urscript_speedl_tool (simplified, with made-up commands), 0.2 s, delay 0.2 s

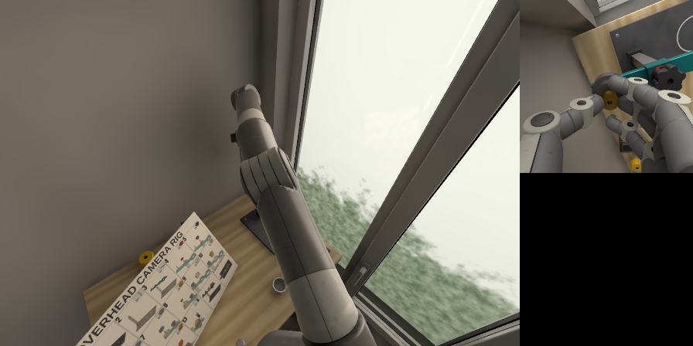R -49 556 714, -1 100 1, 31 1 -95, 17, tips 0 -16 174, 30 11 175, 0 25 180, -30 10 175. Base. Camera 831, 0 65 76, 100 0 0

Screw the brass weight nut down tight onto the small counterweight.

speedl(in_tool([0.003, 0.000, -0.001, -0.01, 0.00, 0.97]), a=5)
rq_move(247)
set_thumb([0.000, -0.010, 0.006])
set_index([0.000, 0.006, 0.005])
set_middle([0.000, 0.005, 0.002])
set_ring([0.000, 0.000, 0.000])
set_base([0.000, 0.000, 0.00])
